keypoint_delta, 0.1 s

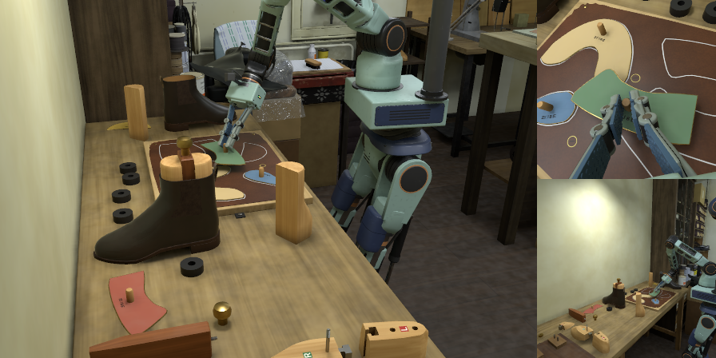R -122 578 1497, -36 75 -56, -84 0 54, 13. Base. Camera 658, 0 42 91, 100 0 0

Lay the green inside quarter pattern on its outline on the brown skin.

R500499500489501506510501493 B500495500
